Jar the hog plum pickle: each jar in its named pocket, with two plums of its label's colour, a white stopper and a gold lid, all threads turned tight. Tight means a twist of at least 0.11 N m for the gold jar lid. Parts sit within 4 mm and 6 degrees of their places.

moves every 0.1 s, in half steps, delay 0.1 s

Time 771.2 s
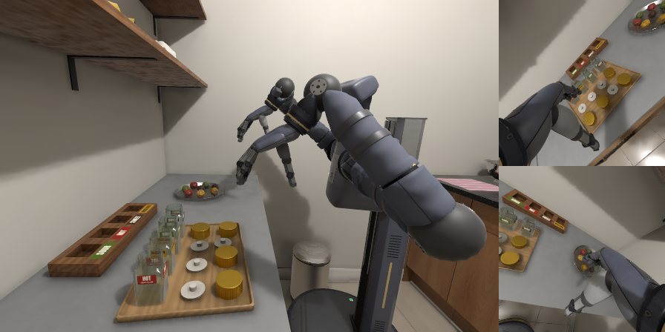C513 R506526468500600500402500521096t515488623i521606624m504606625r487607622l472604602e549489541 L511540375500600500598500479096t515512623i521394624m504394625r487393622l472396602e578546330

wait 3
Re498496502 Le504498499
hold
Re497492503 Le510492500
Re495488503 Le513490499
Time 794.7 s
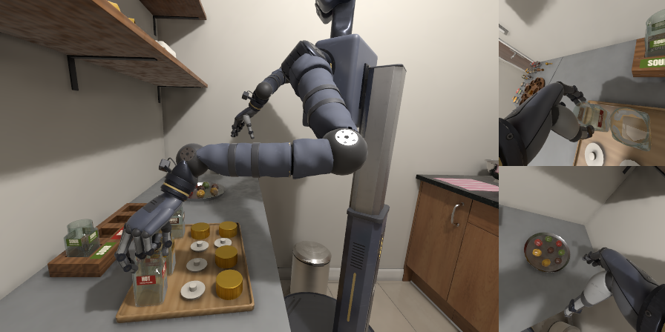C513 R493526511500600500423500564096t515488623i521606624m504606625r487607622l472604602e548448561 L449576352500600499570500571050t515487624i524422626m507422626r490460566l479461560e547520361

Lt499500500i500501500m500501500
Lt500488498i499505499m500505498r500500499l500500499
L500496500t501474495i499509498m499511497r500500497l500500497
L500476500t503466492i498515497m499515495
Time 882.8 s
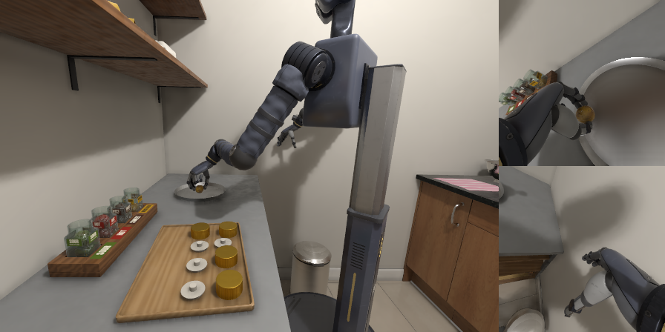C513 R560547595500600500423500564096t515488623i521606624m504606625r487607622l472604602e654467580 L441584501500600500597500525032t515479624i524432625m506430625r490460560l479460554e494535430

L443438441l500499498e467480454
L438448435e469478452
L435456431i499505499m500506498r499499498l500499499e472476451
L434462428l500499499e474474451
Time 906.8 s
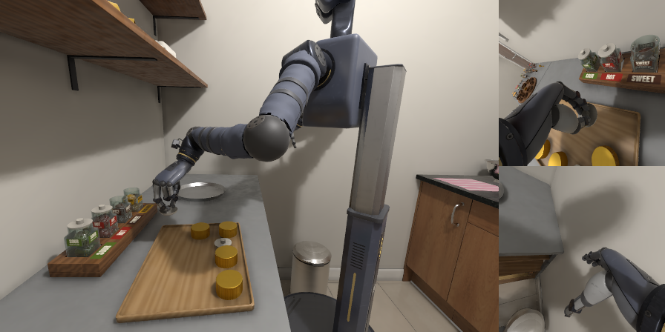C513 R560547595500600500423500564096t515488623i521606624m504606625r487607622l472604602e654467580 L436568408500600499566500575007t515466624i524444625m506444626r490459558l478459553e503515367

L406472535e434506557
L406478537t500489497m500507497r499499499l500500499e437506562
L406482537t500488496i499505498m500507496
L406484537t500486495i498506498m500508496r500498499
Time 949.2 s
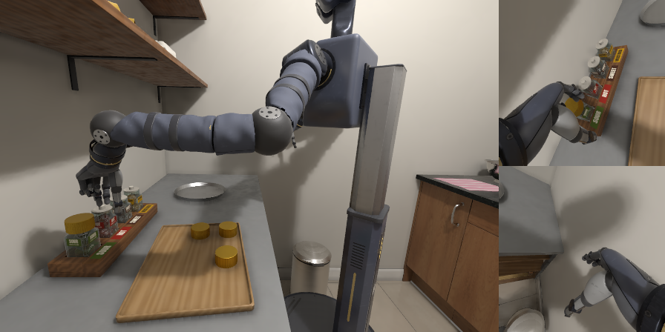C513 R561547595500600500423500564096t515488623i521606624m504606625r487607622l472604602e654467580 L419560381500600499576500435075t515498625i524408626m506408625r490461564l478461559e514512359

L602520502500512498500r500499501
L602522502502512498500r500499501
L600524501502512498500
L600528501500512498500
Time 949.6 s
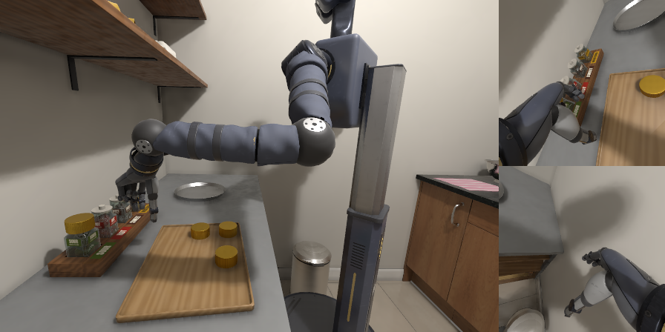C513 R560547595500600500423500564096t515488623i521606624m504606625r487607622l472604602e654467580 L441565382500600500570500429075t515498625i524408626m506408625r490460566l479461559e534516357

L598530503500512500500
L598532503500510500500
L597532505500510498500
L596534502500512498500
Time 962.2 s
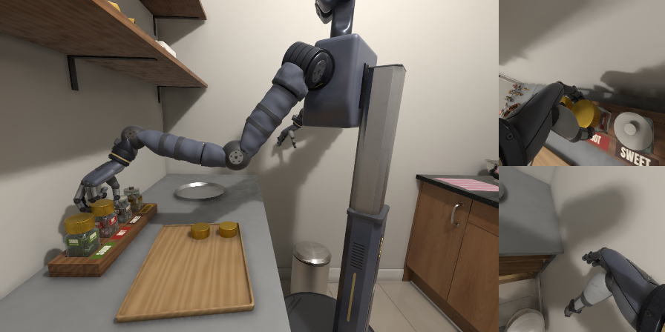C513 R560547595500600500423500564096t515488623i521606624m504606625r487607622l472604602e654467580 L393570403500600500584500554053t516488624i524421625m507420625r490460564l479461558e493535416

L500500498500606500500t501474496i499514498m499514497r500500497l501500497
L500500500502606500500r500500497
L500500500502604500500t500475495l500500497
L500500500502604500500r500500497
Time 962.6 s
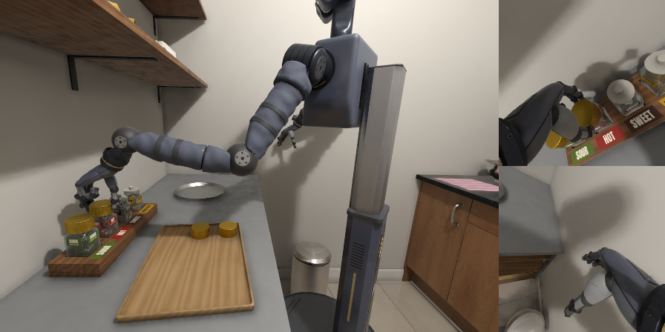C513 R560547595500600500423500564096t515488623i521606624m504606625r487607622l472604602e654467580 L393570403501600499598499479052t516488625i524421625m506421625r491460561l479461555e494531398

L502500498502602500500
L500500498502592500500r500499497l500499498
L500500500502576500500
L502498500502544500500
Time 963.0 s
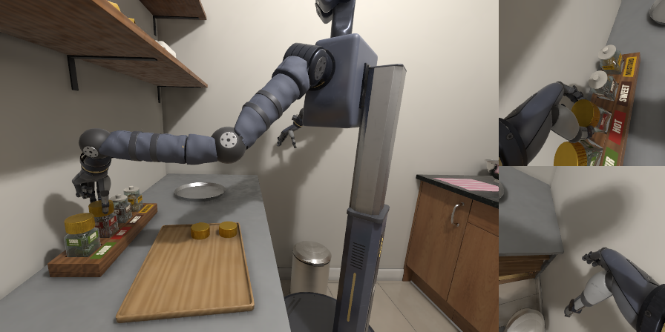C513 R560547595500600500423500564096t515488623i521606624m504606625r487607622l472604602e654467580 L393570403500600500564500423052t516488624i524421625m506421626r491459558l479460553e483519392

L502498498502516500500t499474495r499499499l500499499
hold
hold
L500498500500502498500t500481498i499510499m500511498r500499499
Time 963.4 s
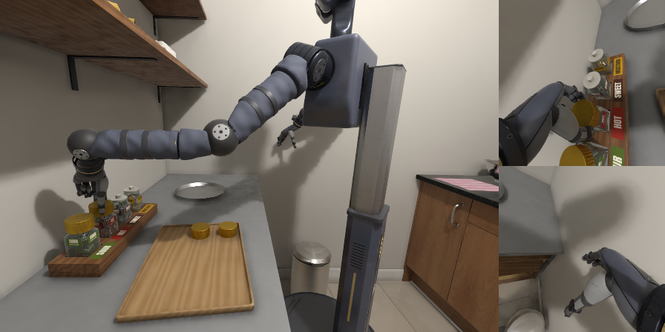C513 R560547595500600500423500564096t515488623i521606624m504606625r487607622l472604602e654467580 L393570403499600500558501419052t514488624i524421625m506421626r490459557l478459552e482517392

Lt500493500i500503500m500504500r501500500
Lt501501500i500499500m500499500
L500500500498492500500t501502500i500498500m500498500r500501500
L500500498498468500500t500503500i500496500m500496500
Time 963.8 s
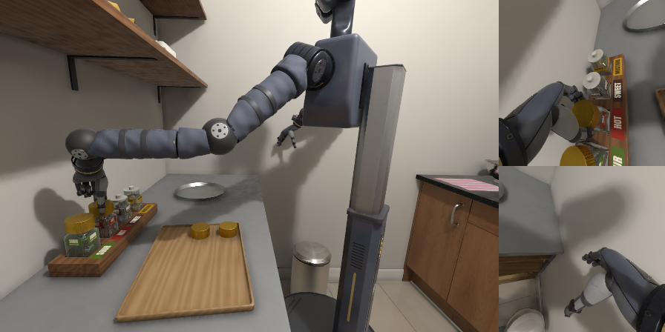C513 R560547595500600500423500564096t515488623i521606624m504606625r487607622l472604602e654467580 L393570403500600500559500419056t515490624i524420625m506419626r491459557l479459552e482517393

L502500500500440500500t500504500i500496500m500496500
L502500500500416500500t500504500i500494500m500494500r500501504l500501502e561562509
L500500500500402500500t500502500m500496500l500501505
L500500500500396500500m500498499r499498505
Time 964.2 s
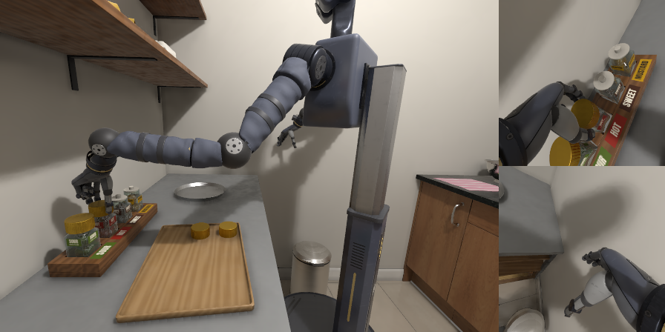C513 R561547595500600500423500564096t515488623i521606624m504606625r487607622l472604602e654467580 L393570403501600500593499464065t515494624i524414625m506413626r490460560l478460554e493528394

L500500500500396500500r500500505e524542567
L498500500498396500500r500500504l500500502
L498500502498396500500r500501503
L500500502498396500500r500500502l500500502
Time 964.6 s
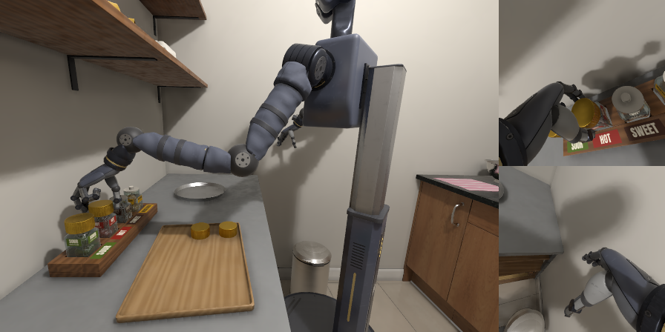C513 R560547595500600500423500564096t515488623i521606624m504606625r487607622l472604602e654467580 L393570403500600501592500539066t514494624i524413625m506413625r490460565l478460557e495535410

L500500502498396500500t501499500
L500498502498408500500
L500500502498424498500l501500501
L500500500498456498500
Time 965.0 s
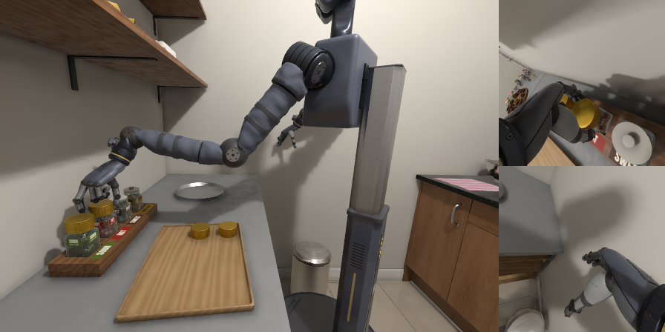C513 R560547595500600500423500564096t515488623i521606624m504606625r487607622l472604602e654467580 L393570403500600501547500588065t515493624i524413625m506413625r490460566l478460559e486530425

hold
L502500498500498500500
hold
hold
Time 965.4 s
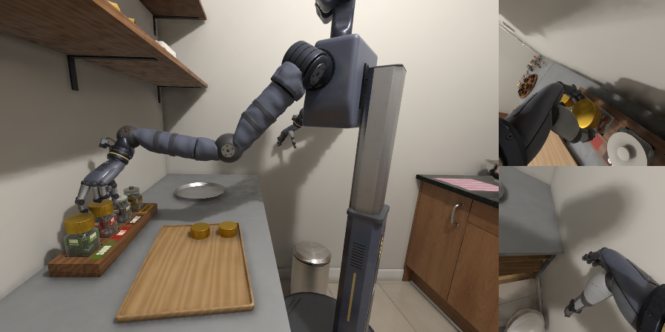C513 R561547595500600500423500564096t515488623i521606624m504606625r487607622l472604602e654467580 L393570403500600500541500591065t515493624i524413625m506413625r490460566l479460559e485529426

L500500502500502500500t500496500i500504500m500504500
L498500502500504500500t500495500i500505500m500505500
L500500500500502500500
L500500498500502500500t500496500i500505500m501505500
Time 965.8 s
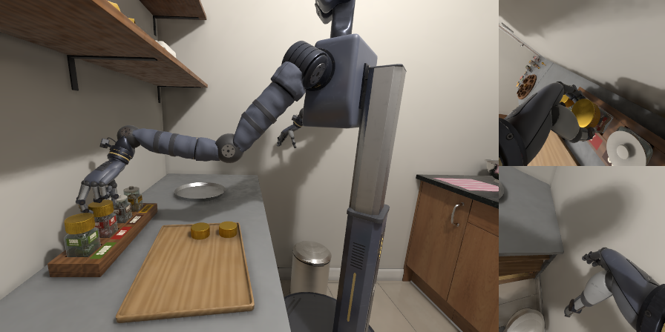C513 R560547595500600500423500564096t515488623i521606624m504606625r487607622l472604602e654467580 L393570403499600500543500590057t515490624i524417625m506418625r490460566l479460559e485529426

L500500500500526500500t500501500i500505500m501505500
L500500500500558500500i500505500
L500500500500584500500t500495500i500502500m500501500
L500500498500598500500t500483498i499504499m500504499r500500498l500500498e543524423
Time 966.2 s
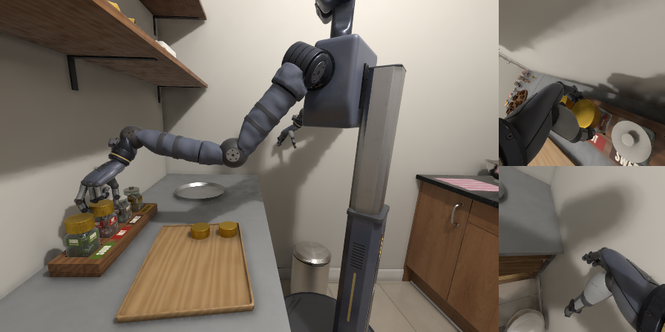C513 R560547595500600500423500564096t515488623i521606624m504606625r487607622l472604602e654467580 L393570403500600500573500569055t516491624i524421626m507421625r490460566l479460559e491534419

L500502500500604500500t501474496i499509499m499508498r500500497
L500500500500604500500t501474496i499512499m499511498l501500497
L500500500502604500500t501475495i499515498m500513497r500500497
L500500502502604500500r500500497l501500498
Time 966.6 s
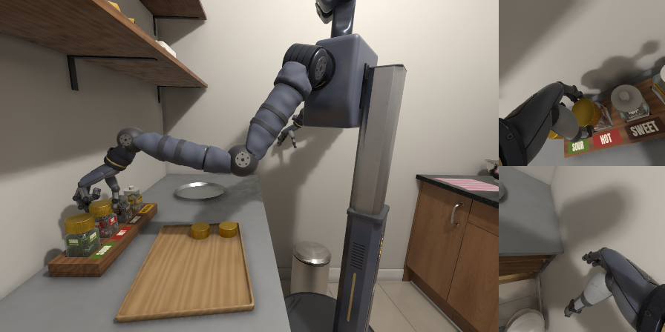C513 R560547595500600500423500564096t515488623i521606624m504606625r487607622l472604602e654467580 L393570403500600499600500499051t515487624i524419626m506420625r490460563l479460557e495533401

L500500500502604500500m500513497l500500498
L500500500502602500500r500500497l500500498
L500500500502592498500
L502500500502576498500t502475496r500500497l500499498
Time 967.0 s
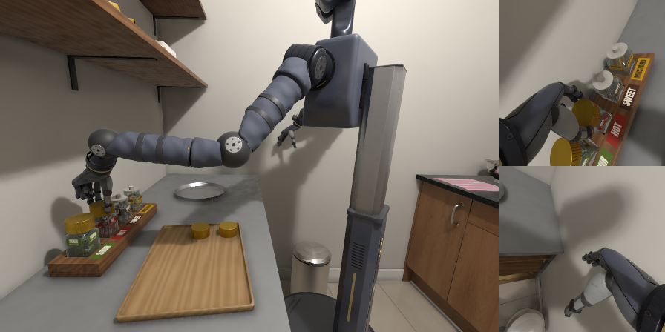C513 R560547595500600500423500564096t515488623i521606624m504606625r487607622l472604602e654467580 L393571403500600499573500432051t515487624i524420625m506421625r491460560l479460554e486521391

L502498500502544500500
hold
L502498500500502500500t502474495r499499498l500499498
hold
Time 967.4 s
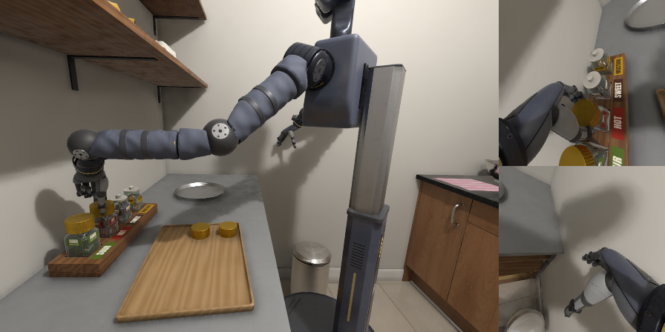C513 R560547595500600500423500564096t515488623i521606624m504606625r487607622l472604602e654467580 L393570403500600500559500419051t515487624i524420625m506421625r491460558l479459553e482517392

Lt502480497i499510499m500509498r500499499
L500500500500502500500t500493500i500503500m500503500r500500501l500500501
L500500500500504500500t500501500i500499500m500499500r501501501
Lt500502500i500498500m500498500
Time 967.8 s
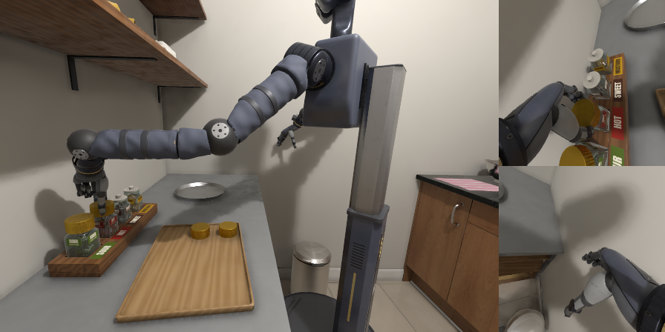C513 R560547595500600500423500564096t515488623i521606624m504606625r487607622l472604602e654467580 L393570403500600500557500418054t515489624i524420626m506420625r490459557l478459552e481517392

L500500500500492500500t500503500i500497500m500497500l501501501
L500500500500466500500t500504500i500496500m500496500
L500500500500440500500t500505500i500495500m500494500r499500503l500500502e549550500
L502500498500418500500t500503500r499501504l500500503
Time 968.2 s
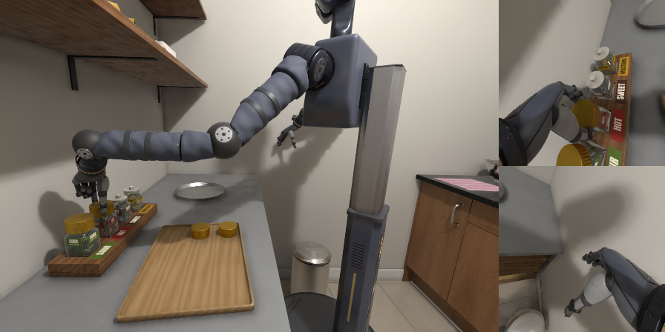C513 R560547595500600500423500564096t515488623i521606624m504606625r487607622l472604602e654467580 L393571403500600500575500433062t515493624i524415626m506416625r491460558l479460553e487522391

L500500498500402500500t500501500r499500507l500501503
L500500500500396500500r500499504l500501502e540550541
L500500502500396500500t500499500r500499503l500500502
L498500502500396500500r500500502l500500502
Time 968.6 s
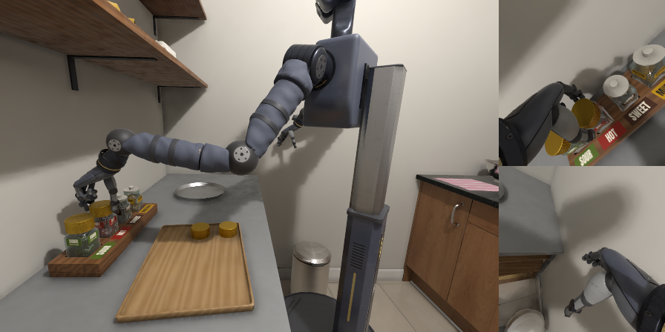C513 R561547595500600500423500564096t515488623i521606624m504606625r487607622l472604602e654467580 L393571403500600501600500501066t515494624i524413625m506413625r490460564l478460556e496533399

L498500500498394500500r500500502
L500500500498394500500
L500500502498398500500l500500501
L500500502498408498500
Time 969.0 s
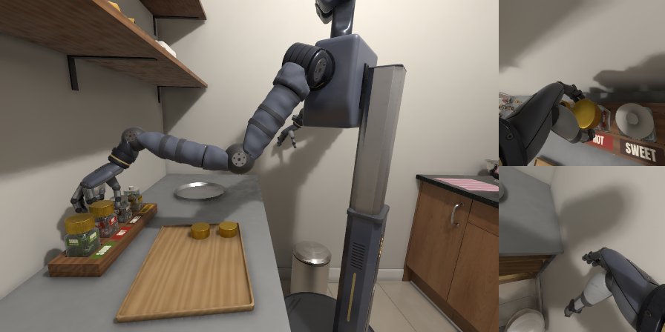C513 R560547595500600500423500564096t515488623i521606624m504606625r487607622l472604602e654467580 L393571403499600501571500571065t515493624i524413625m506413625r490460566l478460558e491534417

L500498502498424498500
L500498502498456498500
hold
L500500498500498500500l501501501
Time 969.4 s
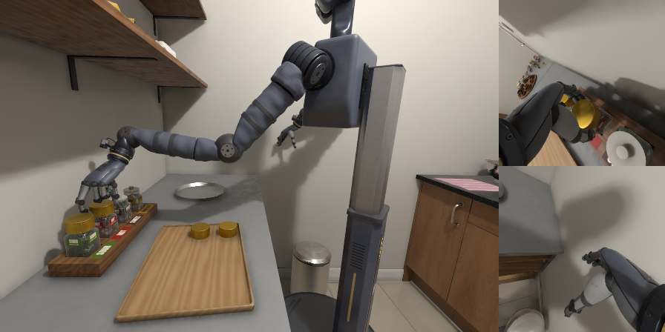C513 R560547595500600500423500564096t515488623i521606624m504606625r487607622l472604602e654467580 L393570403500600500541500591065t515493624i524413625m506413625r490460566l478460559e484529425

hold
hold
L500500502500502500500t500496500i500504500m500504500
L500500502500504500500t500495500i500505500m500505500
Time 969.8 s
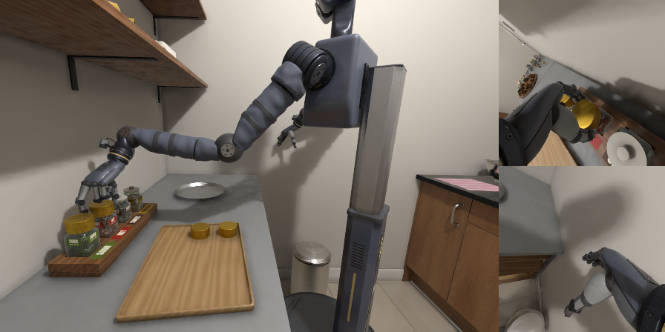C513 R560547595500600500423500564096t515488623i521606624m504606625r487607622l472604602e654467580 L393570403500600500541500591064t515493624i524414625m506413625r490460566l479461560e485529424

hold
L500500498500502500500t500496500i500505500m500505500
L500500498500524500500t500501500i500505500m500505500
L500500500500552500500i500505500m500505500
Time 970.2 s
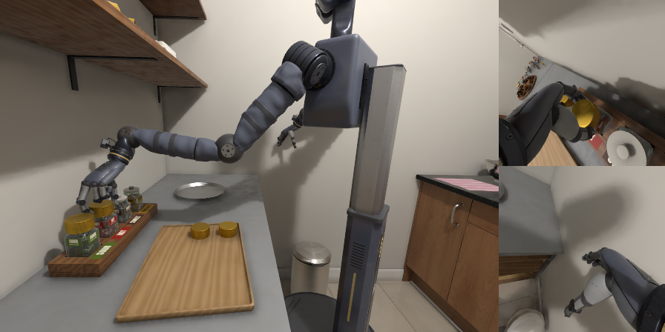C513 R560547595500600500423500564096t515488623i521606624m504606625r487607622l472604602e654467580 L393570403500600500549500587055t515490624i524420626m506419625r490460566l479461560e486530423

L500502500500574500500t500494500i499502500m500502500
L502502500500588500500t501478497i499508499m500507498r500500497l500499498
L502500500500594500500t502465493i498514498m500513497l501500497
L500500500500594500500t502463491i498518497m500516495r500500497
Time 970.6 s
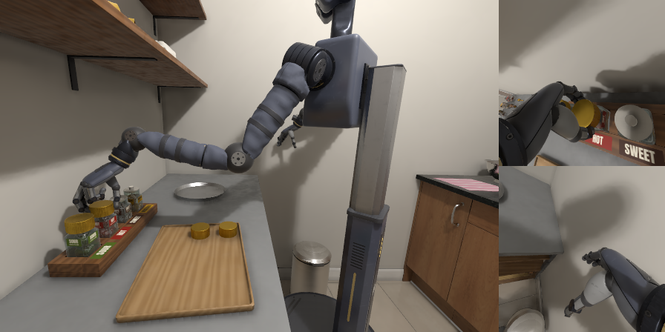C513 R561547595500600500423500564096t515488623i521606624m504606625r487607622l472604602e654467580 L393571403500600499590500543052t516487624i524420626m506420625r490460564l479461558e494535411

L500500500502594500500t501463491i498520496m500519495r500500497l501500498
L500500500502592500500i498521496m500520495r500500497l500500498
L500500500502582500500l500500498
L500500500502570500500t502463490i498520496m500519495r500500497l500500498
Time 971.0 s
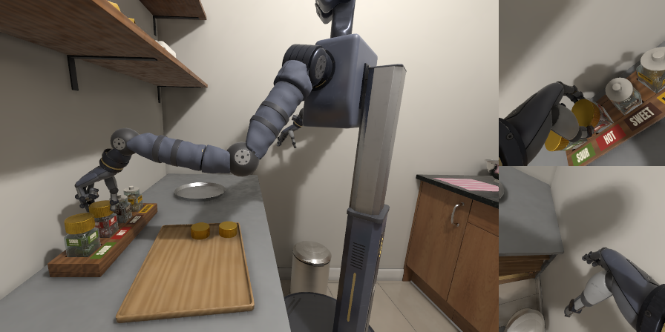C513 R560547595500600500423500564096t515488623i521606624m504606625r487607622l472604602e654467580 L393571403500600499598500479051t515487625i524421625m506421625r490460561l479461555e495531396

L500500500502550500500
L500500500502532500500r500499497l500499498
L500500500500522498500
L500500500500522498500
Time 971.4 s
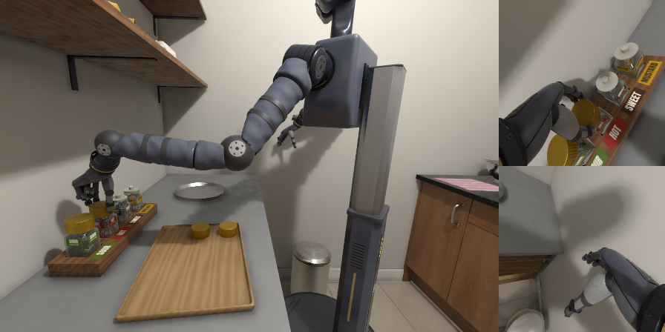C513 R560547595500600500423500564096t515488623i521606624m504606625r487607622l472604602e654467580 L393571403500600500588500452051t517487625i524421625m506421625r490459558l479460553e491526392

L502500500500522500500t500463490r499499498l500499498
L502500500500522500500
L502500500500522500500
L502500500502520500500t499463490r500498499l500499499
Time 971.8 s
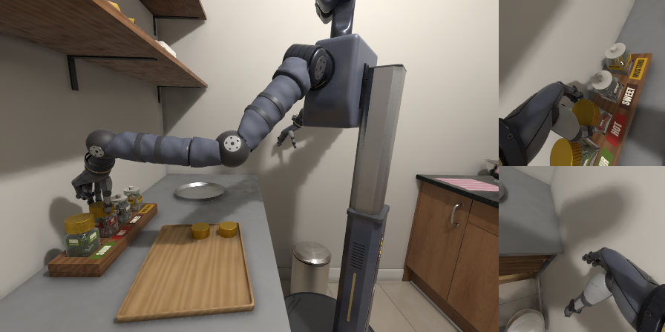C513 R560547595500600500423500564096t515488623i521606624m504606625r487607622l472604602e654467580 L393571403500600500579500439051t517487625i524421625m506421625r490459556l478459551e488524391

L502500500502516500500
L502500500500512500500
L502500500500510500500t497463490
L502500500500508500500
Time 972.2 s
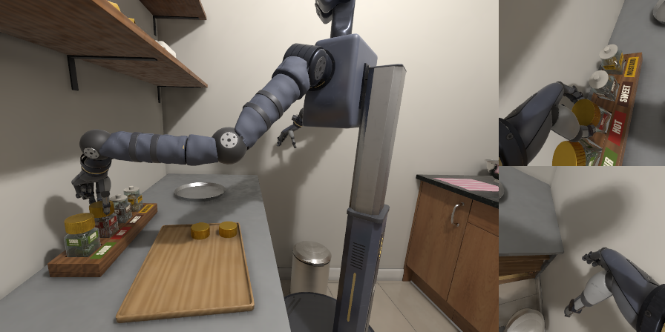C513 R560547595500600500423500564096t515488623i521606624m504606625r487607622l472604602e654467580 L393571403500600500574500433051t519487625i523421625m505422625r490457556l478458551e487522391

L502500500500510500500t494463490
L502500500500510500500
L500500500500498500500
L502500500500496500500t491463490i500520496m501517495
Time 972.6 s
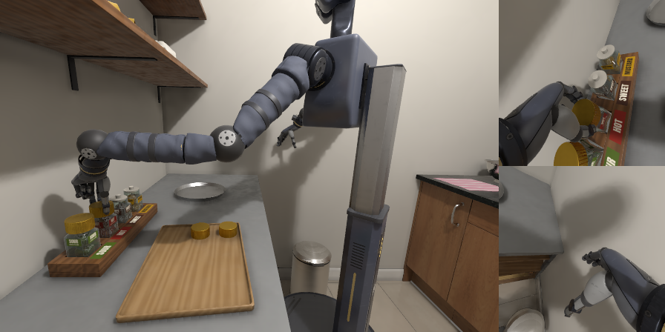C513 R560547595500600500423500564096t515488623i521606624m504606625r487607622l472604602e654467580 L392571403500600500573500432051t520487625i523421625m505422625r490457556l478458551e486521391

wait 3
Lt496470493i500516497m501514496
Lt496488499i500506500m501506499
Lt500501500i500499500m500499500
Lt500502500i499498500m500498500
L500498500t500503500i500497500m500497500
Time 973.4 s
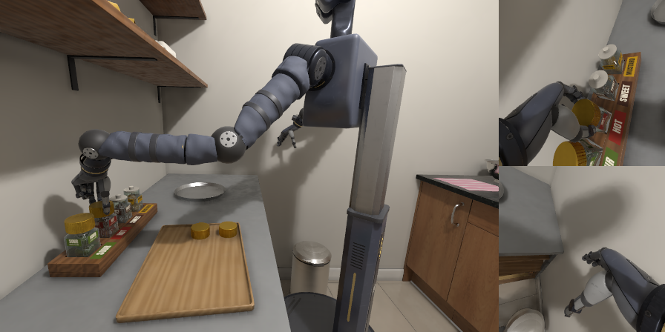C513 R560547595500600500423500564096t515488623i521606624m504606625r487607622l472604602e654467580 L393571403500600500573500432054t520489625i524419626m505420626r490457556l478458551e487522391

L500492500t499504500i500496500m500497500
L500470500t498510500i500490500m500489500r500501502l500501501
L508448500500502500500t497509500m501490500r500502506l501502505
L538446506500506500500t497506500r500501505l500502504
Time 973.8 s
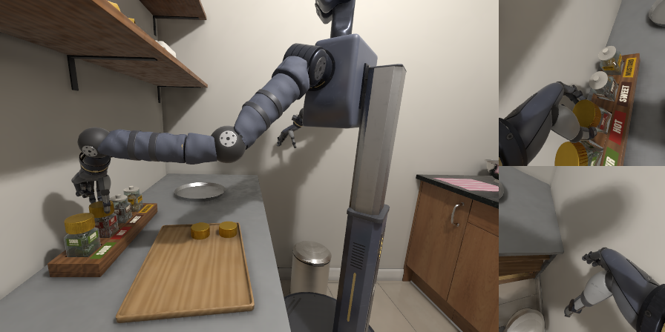C513 R560547595500600500423500564096t515488623i521606624m504606625r487607622l472604602e654467580 L393567403500600500573500431068t518495625i523412626m505413626r490458557l478459551e487521390

L573458514500512500500r500501503l501502506
L595482516500514500500t498500500r500502504
L601504518500516498500l501500504
L601520518500516498500t499499500l500500502
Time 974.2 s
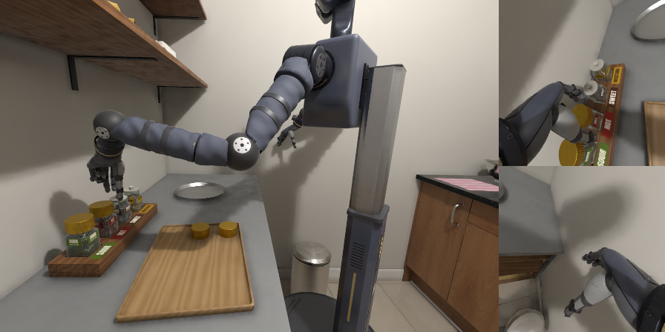C513 R560547595500600500423500564096t515488623i521606624m504606625r487607622l472604602e654467580 L408560406499600500567500425076t516499625i523408626m506408625r490460563l479461558e501528383

L600526520500514498500r500500502
L598532519500514498500l500500501
L597536517500516498500e584528500
L597538517500516498500r500499501
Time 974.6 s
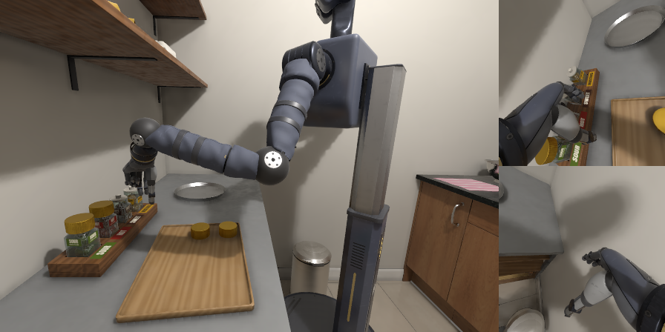C513 R560547595500600500423500564096t515488623i521606624m504606625r487607622l472604602e654467580 L429566410499600499558500419075t515498625i523408626m506408625r490461565l478461559e520535381

L594542518500514498500
L590546518500514498500
L584548516502514500500
L573546514502510500500
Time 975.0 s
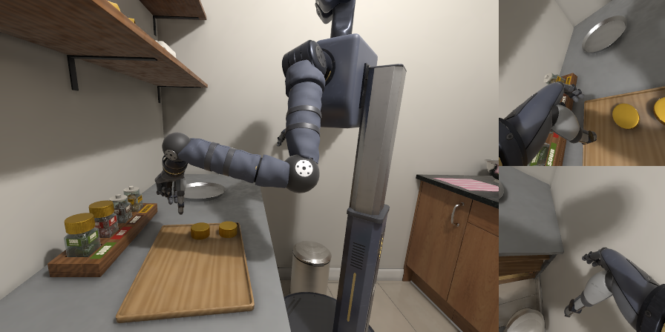C513 R560547595500600500423500564096t515488623i521606624m504606625r487607622l472604602e654467580 L450575414500600500549500413075t515498625i523408626m506408625r490460566l478461560e538538382

L561546511500506498500
L541542509
L523536505500502500500
L510522502
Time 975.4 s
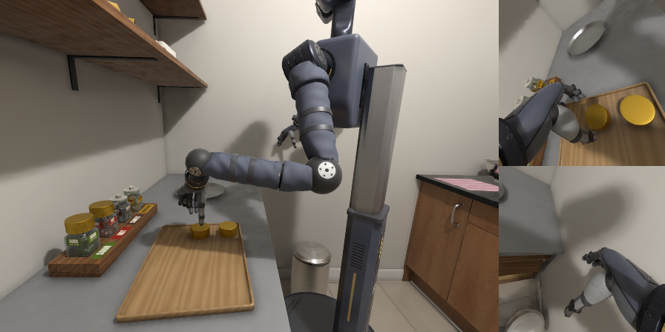C513 R561547595500600500423500564096t515488623i521606624m504606625r487607622l472604602e654467580 L461584416500600500545500411075t515498625i523408626m506408625r490460566l478461560e547538383

hold
hold
hold
L500504500
L498510500
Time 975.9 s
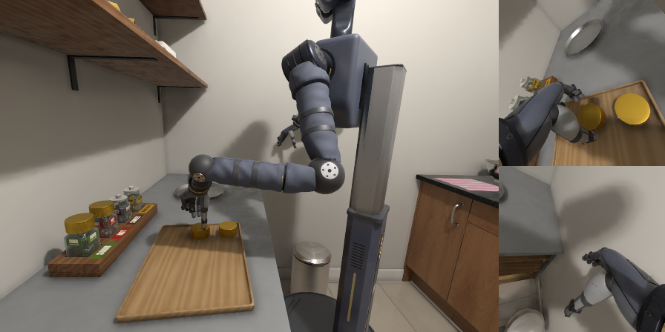C513 R560547595500600500423500564096t515488623i521606624m504606625r487607622l472604602e654467580 L462586416500600500545500411075t515498625i523408626m506408625r490460566l478461560e548538384

L498510500
hold
hold
hold
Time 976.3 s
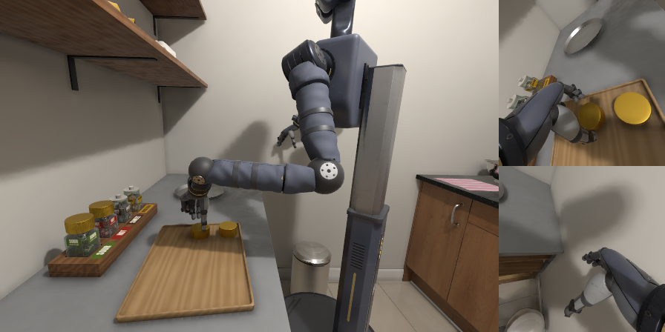C513 R560547595500600500423500564096t515488623i521606624m504606625r487607622l472604602e654467580 L462588416500600500545500411075t515498625i523408626m506408625r490460566l478461560e547539384

L502518500t500496500i500504500m501505500
L502536498498500500500e501508515
L500534500i500504500m500505500
L498520500t500497500i500504500m500505500
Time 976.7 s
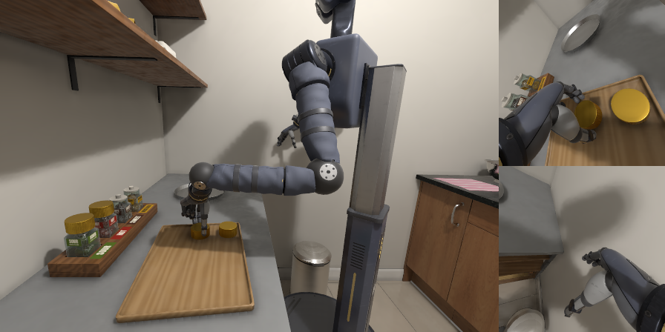C513 R560547595500600500423500564096t515488623i521606624m504606625r487607622l472604602e654467580 L462593416500600499545500411067t515495625i523412626m507413625r490460566l478461560e548540386

L500508500t500497500i500504500m500505500
Lt500497500i500504500m500505500
Lt500497500i500504500m500505500
Lt500496500i500504500m500505500
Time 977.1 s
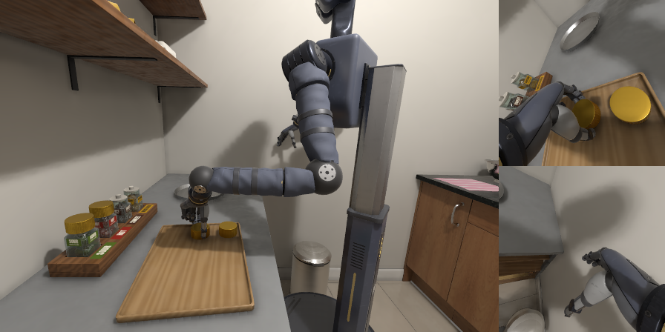C513 R560547595500600500423500564096t515488623i521606624m504606625r487607622l472604602e654467580 L462594416500600499545499411060t515492625i523416626m506418626r490460566l478461560e547540386

Li500505500m500505500
Lt500501500i500505500m500501500
L498498500i500505500
L494478501t500496500i500501500m500503499
L483456502500496500500t501485499i500504499m500507498r500500498l500500498
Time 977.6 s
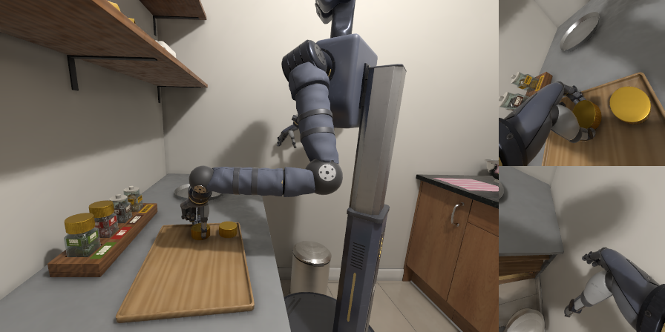C513 R560547595500600500423500564096t515488623i521606624m504606625r487607622l472604602e654467580 L462593416500600499545499411056t515493625i523422626m506421626r490460566l478461560e547540386

L464444505500470500500t501477498i500507499m500510498r500500497l501500497
L445440509500444500500t501477497i499509499m500511498
L436444511500430500500t501477496i499511498m500513497r500500497l501499497
L430448511500424500500t501477497r500500497e472520543
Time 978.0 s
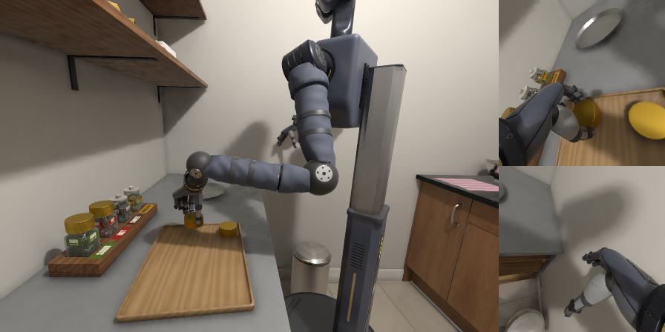C513 R560547595500600500423500564096t515488623i521606624m504606625r487607622l472604602e654467580 L453581417500600499567499426052t515489625i524421625m506422625r490460563l479461557e544542391

L428450513500424500500l500500498e459518540
L426454513500424500500t501477497r500500497l500500498e447516544
L424456512500424502500e439516563
L424458512497424503500r500499497l500499498e430510558
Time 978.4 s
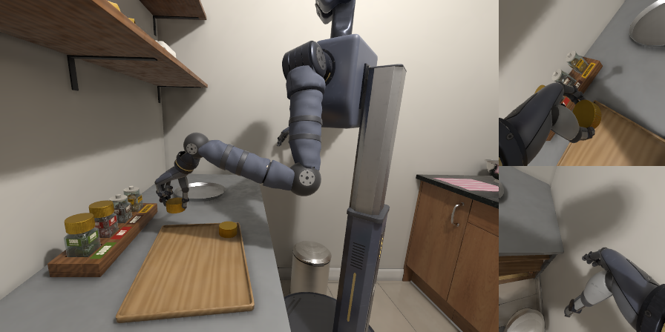C513 R560547595500600500423500564096t515488623i521606624m504606625r487607622l472604602e654467580 L437571420501600500597499474052t515490624i524422625m507423625r490460560l479460554e533546402

L425462514495424505500e424504565
L423464514490424508500e421498571
L423466516489426512500r499499498l500499498e416488566
L423470516491426514500e415480572
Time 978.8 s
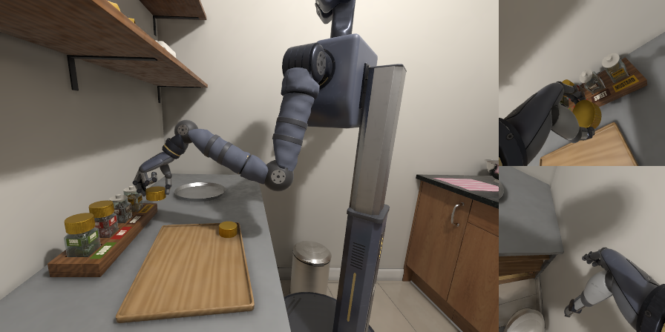C513 R560547595500600500423500564096t515488623i521606624m504606625r487607622l472604602e654467580 L420563423497600495595504530052t515490624i524422625m507423625r490459558l479459553e515545415

L421474516490426516500e412470583
L419480515492428517500r500498499e412458583
L421492516493442515500
L429506515493458513500
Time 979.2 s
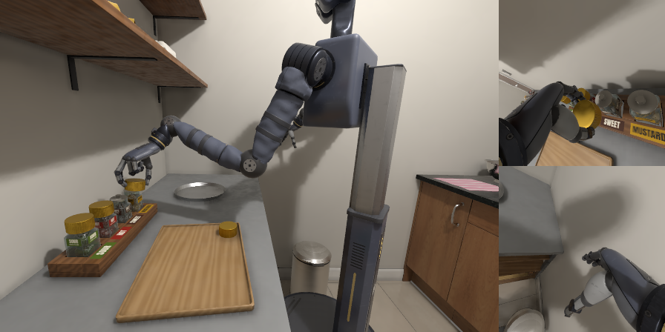C513 R560547595500600500423500564096t515488623i521606624m504606625r487607622l472604602e654467580 L403558426491599486566517573052t515490624i524422625m507423625r490458556l478458551e497537432

L453522508494478509500
L477532503497492505500
L492522498
hold
